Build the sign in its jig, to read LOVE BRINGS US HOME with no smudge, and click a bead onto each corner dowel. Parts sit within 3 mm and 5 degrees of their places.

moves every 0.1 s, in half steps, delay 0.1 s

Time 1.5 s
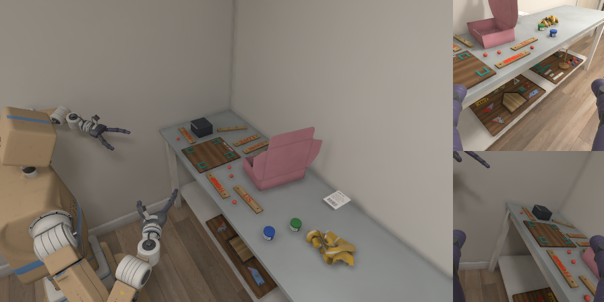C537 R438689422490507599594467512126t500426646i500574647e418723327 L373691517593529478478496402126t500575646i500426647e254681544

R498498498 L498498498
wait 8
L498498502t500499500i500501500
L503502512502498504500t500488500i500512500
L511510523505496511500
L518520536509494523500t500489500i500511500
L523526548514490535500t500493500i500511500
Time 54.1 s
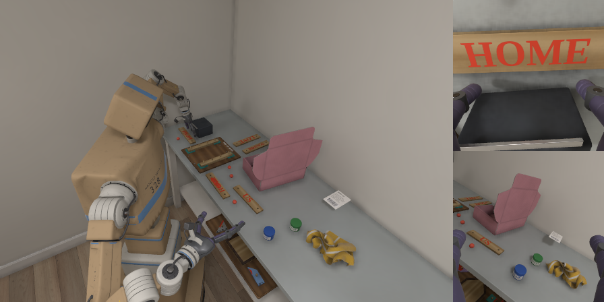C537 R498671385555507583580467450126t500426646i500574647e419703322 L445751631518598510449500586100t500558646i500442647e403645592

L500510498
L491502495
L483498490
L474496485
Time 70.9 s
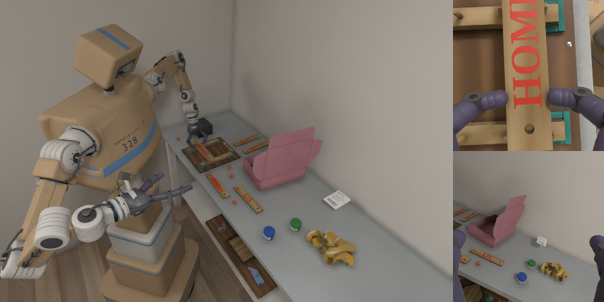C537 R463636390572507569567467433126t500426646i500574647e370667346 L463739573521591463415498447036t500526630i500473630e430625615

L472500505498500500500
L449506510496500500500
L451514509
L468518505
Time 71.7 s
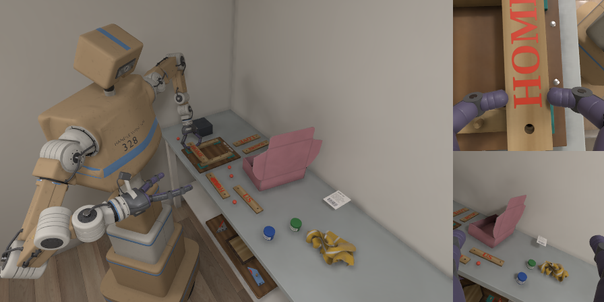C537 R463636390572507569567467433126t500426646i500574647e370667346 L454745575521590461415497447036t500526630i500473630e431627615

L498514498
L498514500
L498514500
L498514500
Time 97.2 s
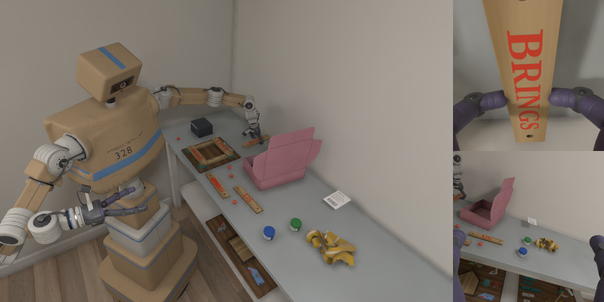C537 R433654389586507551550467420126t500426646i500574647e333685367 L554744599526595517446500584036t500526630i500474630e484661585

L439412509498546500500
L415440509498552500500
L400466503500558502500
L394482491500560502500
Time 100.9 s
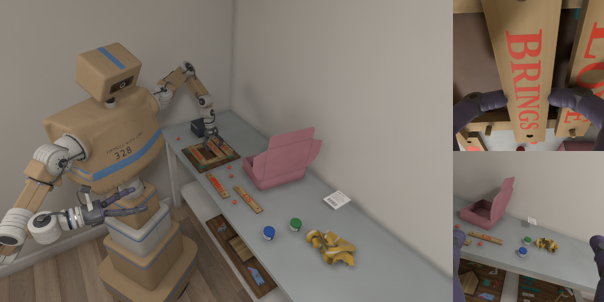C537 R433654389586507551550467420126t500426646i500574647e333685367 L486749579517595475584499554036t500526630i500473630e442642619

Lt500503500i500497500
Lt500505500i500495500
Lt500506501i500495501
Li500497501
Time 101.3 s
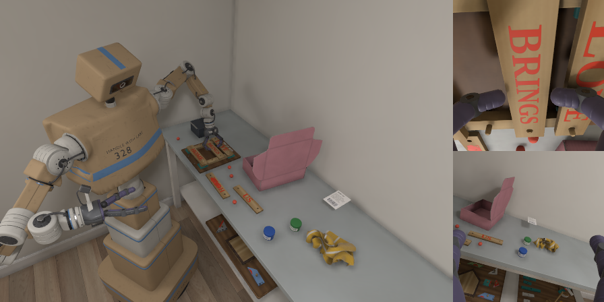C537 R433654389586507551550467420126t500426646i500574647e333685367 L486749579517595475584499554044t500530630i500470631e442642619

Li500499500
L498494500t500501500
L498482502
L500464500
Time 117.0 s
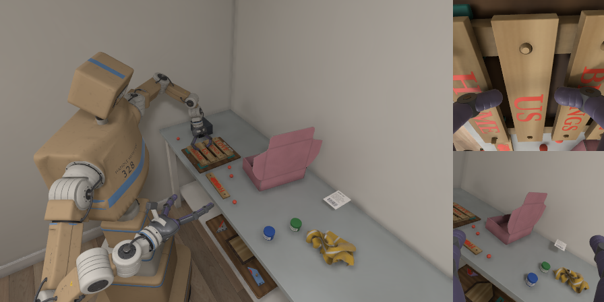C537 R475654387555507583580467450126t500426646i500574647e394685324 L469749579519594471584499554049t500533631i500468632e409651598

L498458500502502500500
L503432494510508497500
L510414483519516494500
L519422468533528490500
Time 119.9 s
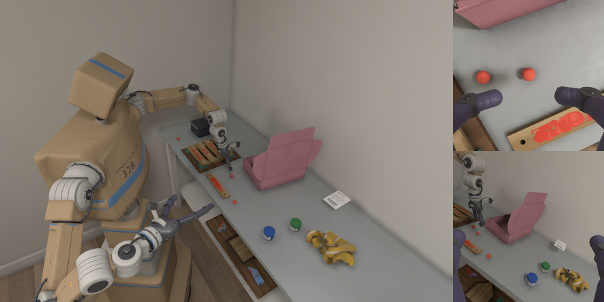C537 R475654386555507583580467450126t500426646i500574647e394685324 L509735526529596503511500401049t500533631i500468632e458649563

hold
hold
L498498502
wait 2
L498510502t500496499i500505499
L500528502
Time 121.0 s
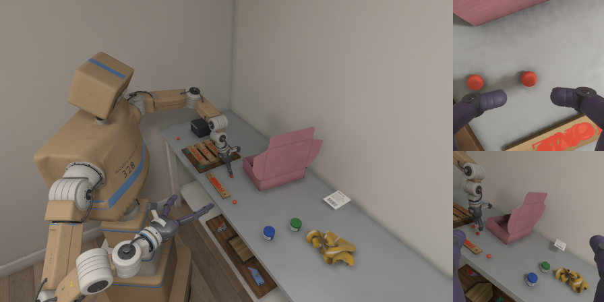C537 R475654387555507583580467450126t500426646i500574647e394685324 L511745526529596503511500401039t500528630i500472631e459654561

L502540502t500496498i500507497
L502532502t500500501i500500501
L502522502t500497499i500507498
L500512502t500501501i500498501
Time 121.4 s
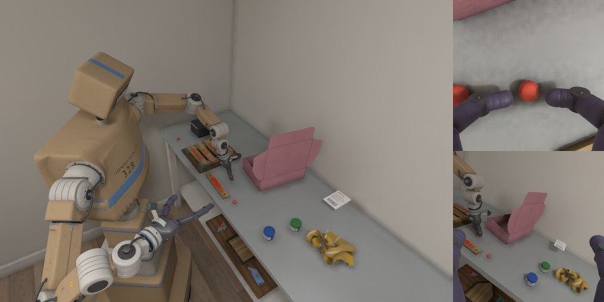C537 R475654387555507583580467450126t500426646i500574647e394685324 L512755526529596503512500401028t500523629i500478629e460660558

L498504502i500498501
Lt500502501
hold
hold
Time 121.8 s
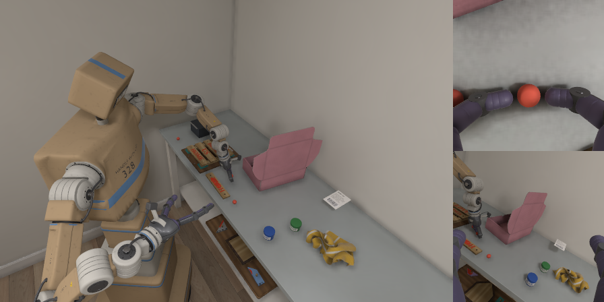C537 R475654387555507583580467450126t500426646i500574647e394685324 L512757526529596503511500401030t500524630i500477630e460661558

Lt500494500i500505500
Lt500493500
Li500505500
Li500505500
Lt500498500i500505500
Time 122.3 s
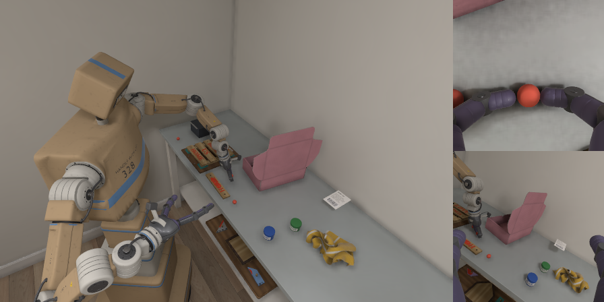C537 R475654387555507583580467450126t500426646i500574647e394685324 L512757526529596503511500401021t500518630i500481631e460661558

Lt500503500i500502500
Lt500501499i500502499
Lt500499498i500504498
hold
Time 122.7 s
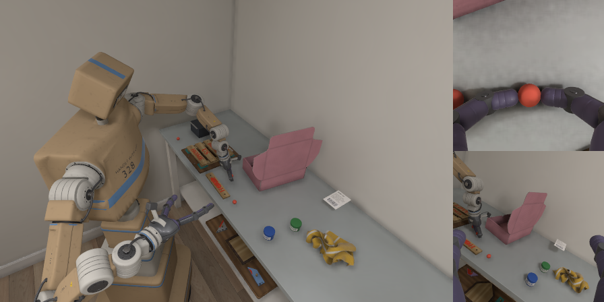C537 R475654387555507583580467450126t500426646i500574647e394685324 L512757526529596503511500401020t500520630i500483631e460661558

Lt500497499i500505498
hold
hold
L498482500t500497499
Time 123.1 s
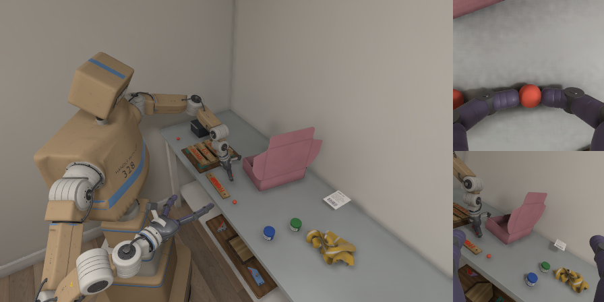C537 R475654387555507583580467450126t500426646i500574647e394685324 L512757526529596503511500401017t500519630i500485630e460661558

L496460502
L492430505
L489406505
L477394511500502500500
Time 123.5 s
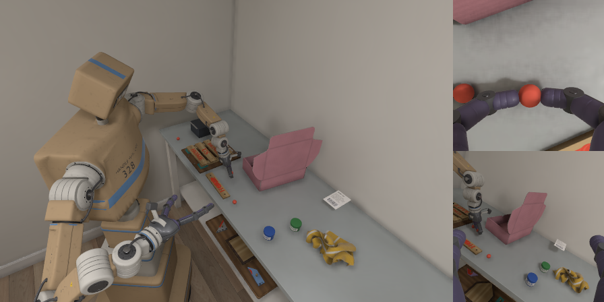C537 R475654387555507583580467450126t500426646i500574647e394685324 L512749527529596503511500401017t500518630i500485630e459657560

L462396520500504502500
L437418533500504502500
L414444544500504502500e450462562
L401468551500504502500e441468565
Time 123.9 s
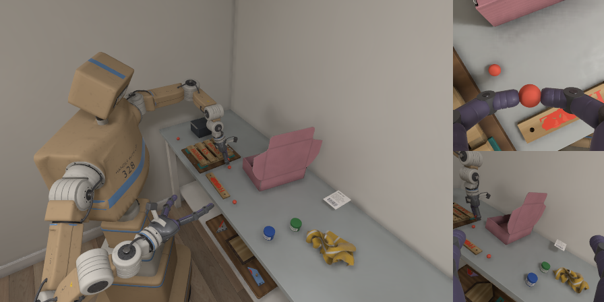C537 R475654386555507583580467450126t500426646i500574647e394685324 L504729530530595502509500400017t500518630i500485630e454645570

L395482554500504502500e433474564
L393494552500504502500e426490562
L399506547500504502500e427504554
L422532539
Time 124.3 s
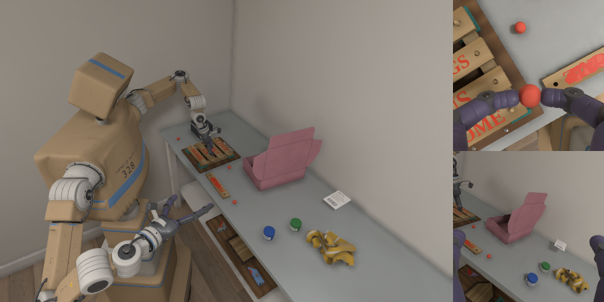C537 R475654387555507583580467450126t500426646i500574647e394685324 L482724541530595501506500400017t500518630i500485630e439640585

L445554526500502502500
L473548513
L489534505
L494516501
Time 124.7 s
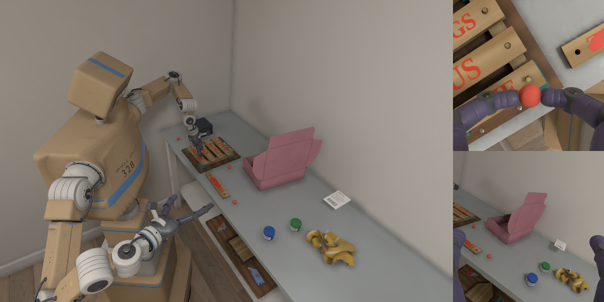C537 R475654387555507583580467450126t500426646i500574647e394684324 L470733547529596501504500400017t500518630i500485630e429646591

hold
hold
hold
hold
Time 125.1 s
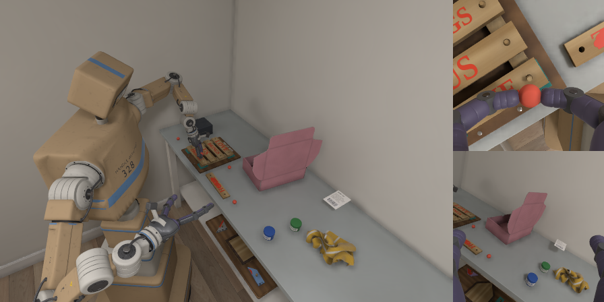C537 R475654387555507583580467450126t500426646i500574647e394684324 L470736547529596501504500400017t500518630i500485630e429647591

hold
L500498500
L500498498
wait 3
L504506502
L508516503
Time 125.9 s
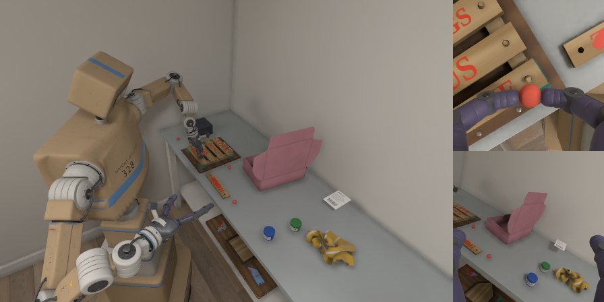C537 R475654387555507583580467450126t500426646i500574647e394684324 L470736547529596501504500400017t500518630i500485630e429647591

L508530503
L504542504502500500500
L500534502
L498520500
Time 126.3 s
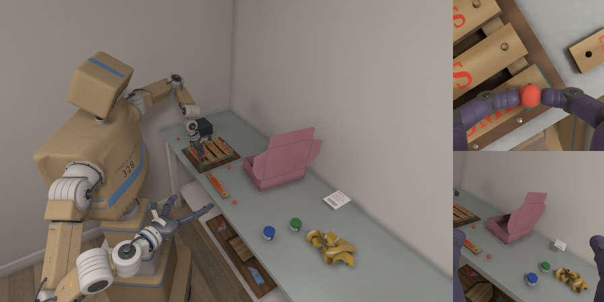C537 R475654387555507583580467450126t500426646i500574647e394684324 L472742548529596502504500400017t500518630i500485630e431650590

L496512500
L498510500
L498510500
L498508500
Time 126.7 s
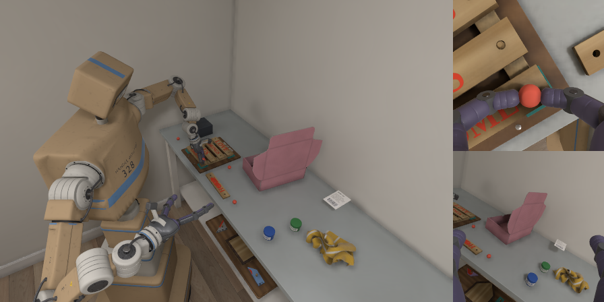C537 R475654387555507583580467450126t500426646i500574647e394684324 L472746548529596502504501400017t500518630i500485630e432651589

hold
hold
hold
Lt500499499i500502499
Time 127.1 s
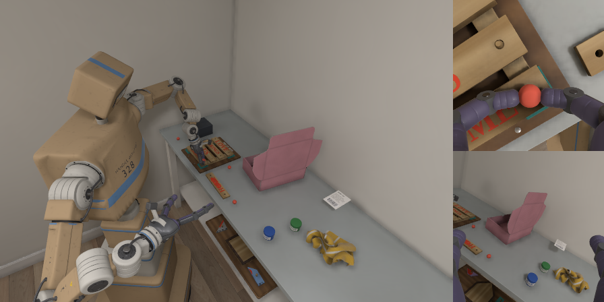C537 R475654387555507583580467450126t500426646i500574647e394684324 L472748548529596502504501400017t500518630i500485630e432652589

L498496500t500500499i500501500
L498494500t500502500i500498500
L498490500t500504500i500496500
L498480498t500507501i500492500
L499470494t500505500
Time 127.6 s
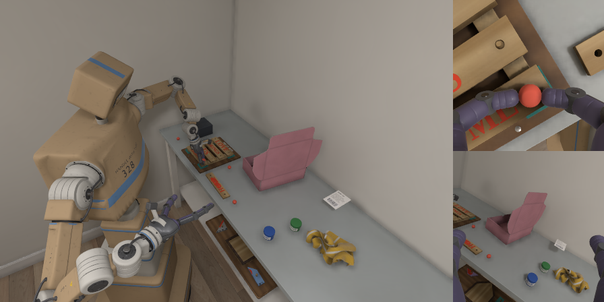C537 R475654387555507583580467450126t500426646i500574647e394684324 L472747548529596502504501400021t500520629i500483630e432652589

L500472482t500502500
L503480470
L503494472
L500504482
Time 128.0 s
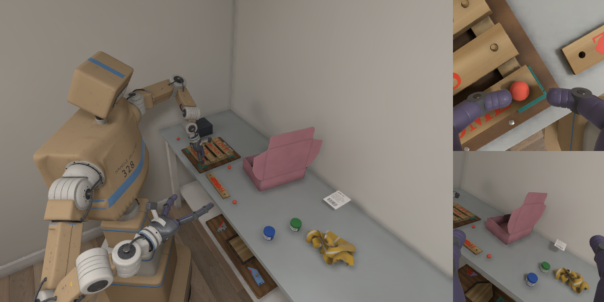C537 R475654387555507583580467450126t500426646i500574647e394684324 L472742544529596502504501400032t500525630i500476631e435650588

L497514492
L498520498
L498520500
L498522500
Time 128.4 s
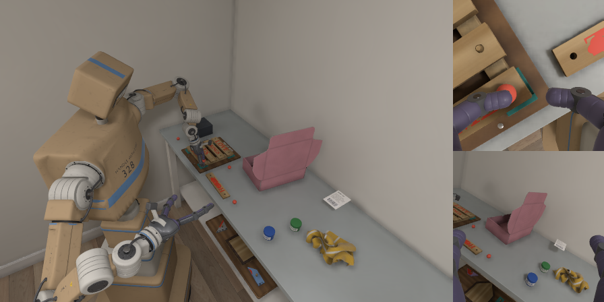C537 R475654387555507583580467450126t500426646i500574647e394684324 L473744541529596502504501400031t500524630i500477629e438651585

L498520500i500498504
L496520498i500498507
L496520498i500497508
Li500497510
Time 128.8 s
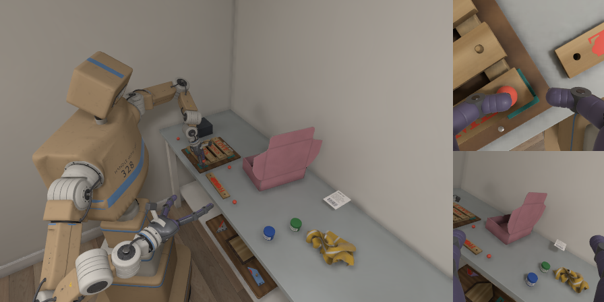C537 R475654386555507583580467450126t500426646i500574647e394684324 L473745542530595504504503400031t500524630i500477624e439652585

L496506498i500497511
L496492498i500496512
L498482498i500496510
L498476500i500495508
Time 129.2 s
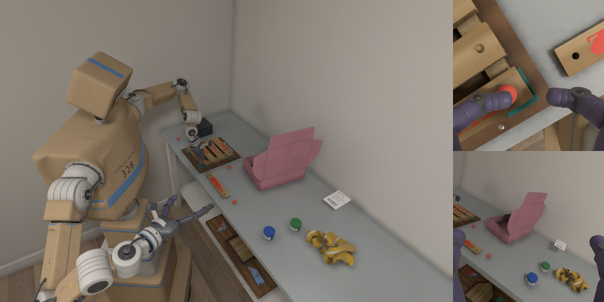C537 R475654386555507583580467450126t500426646i500574647e394684324 L473744541529596504504502400030t500524630i500478630e439651585

L498482502
Li500501497
L498496500i500503494
hold
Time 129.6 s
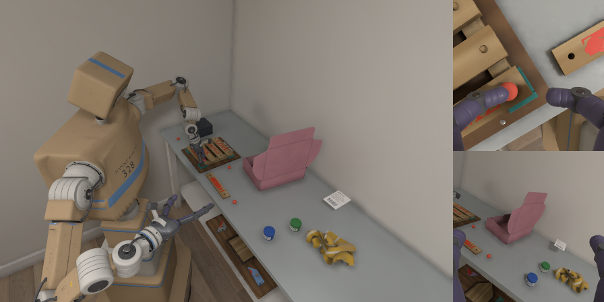C537 R475654387555507583580467450126t500426646i500574647e394684324 L473741541529596502504501400035t500524630i500473637e438650586

L498496500t500503501i500498497
L498484500t500506501i500494499
L498466496t500506500
L500438486
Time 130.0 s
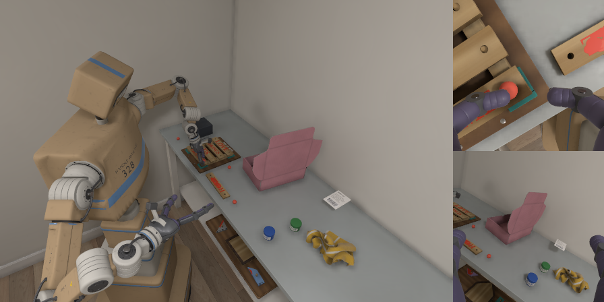C537 R475654387555507583580467450126t500426646i500574647e394684324 L473740541529596502504501400037t500527630i500474631e437649586

L507416471e525442475
L525424449500498498500e553430448
L542444425500496496500e569432428
L553470412496498496500e569452414
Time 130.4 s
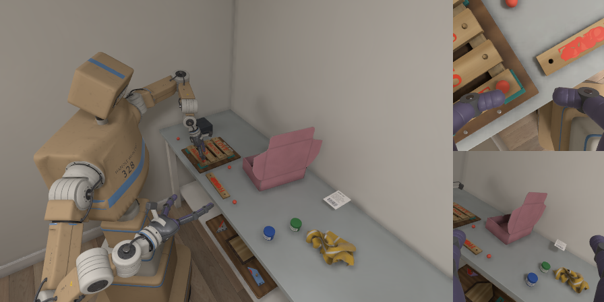C537 R475654387555507583580467450126t500426646i500574647e394685324 L475725535530595502505500400044t500531630i500470631e443639581

L556494409492498497500e558482423
L558506407490498497500e552506426
L558512407490498497500e546514427
L560514405491498495500e543516419
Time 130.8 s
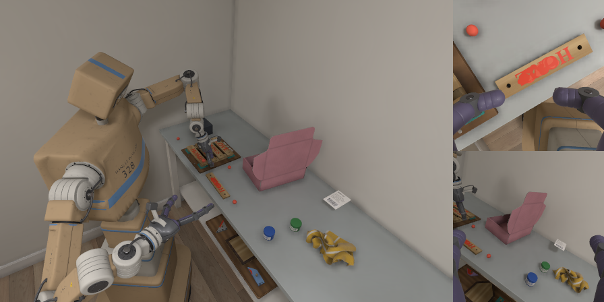C537 R475654386555507583580467450126t500426646i500574647e394685324 L488723515532595498507496400044t500531630i500470631e457633563

L560516407495498494500
L560518407503496492500
L558522407507496489500
L549526418509496491500
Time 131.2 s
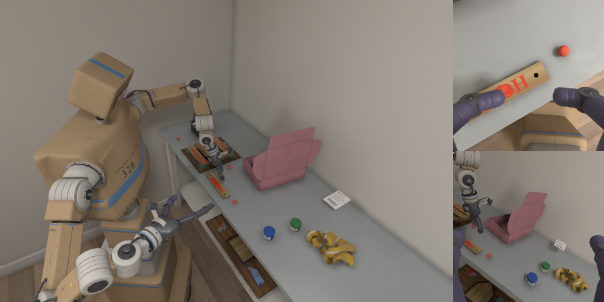C537 R475654387555507583580467450126t500426646i500574647e394685324 L502727494535594497509494401044t500531630i500470631e466637542

L541530433509496491500
L527528457507498493500
L514524480
L504514496
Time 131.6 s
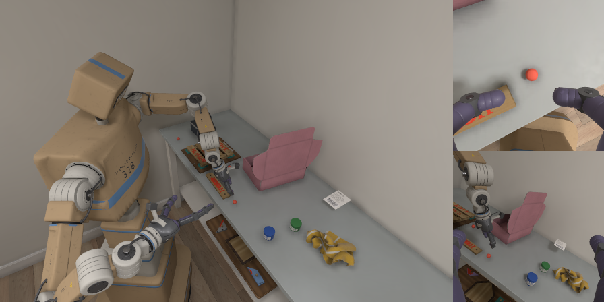C537 R475654386555507583580467450126t500426646i500574647e394685324 L511733479539592504512500401044t500531630i500470631e468643520

L498504502500500498500
hold
hold
L498498502
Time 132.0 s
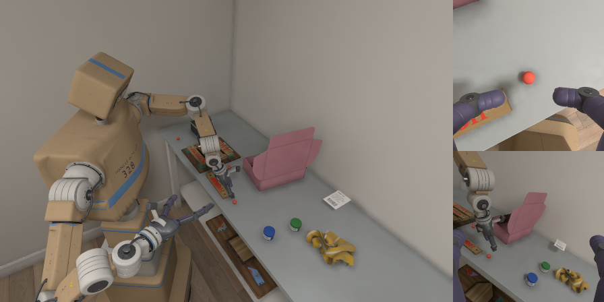C537 R475654387555507583580467450126t500426646i500574647e394685324 L512735478540591505512500401044t500531630i500470631e468644519

hold
L498498504
L499498506
hold
hold
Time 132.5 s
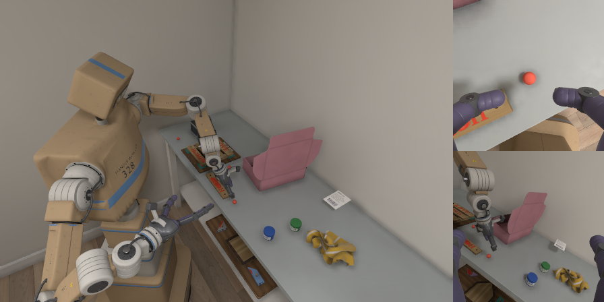C537 R475654386555507583580467450126t500426646i500574647e394685324 L512735478540591505512500401044t500531630i500470631e468644519

hold
L500512502t500494500i500505499
L502528502
L506546501i500505499
L508560503i500504499
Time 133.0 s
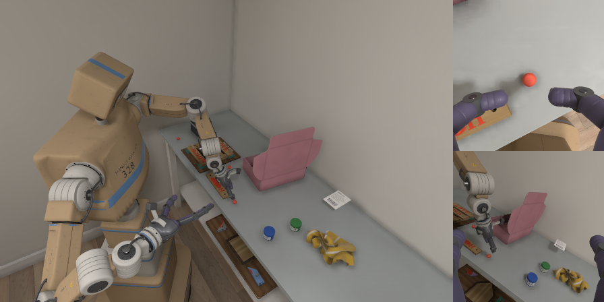C537 R475654386555507583580467450126t500426646i500574647e394685324 L512740478540591505512500401036t500526630i500474630e468647518

L509560505t500492496i500514494
L508552503t500498499i500506498
L506542503t500491497i500515494
L504532504t500504503i500493504
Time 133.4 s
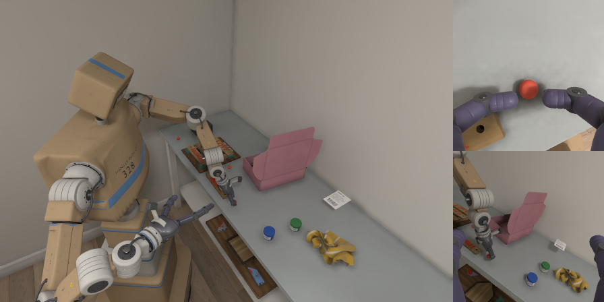C537 R475654386555507583580467450126t500426646i500574647e394685324 L515753478540592505512500401022t500521628i500483627e467656515

L502518502t500504502
L500512502
hold
hold
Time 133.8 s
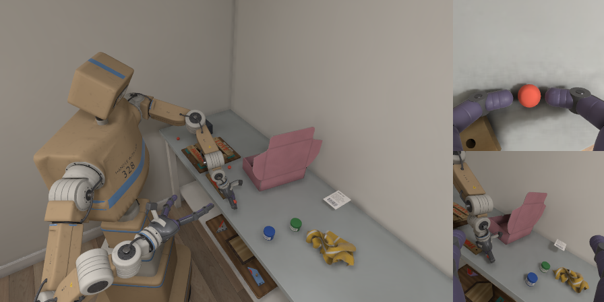C537 R475654386555507583580467450126t500426646i500574647e394685324 L516757478540591505512500401031t500524630i500477631e466660514

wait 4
Lt500494500i500505500
hold
Li500505500
Li500505500
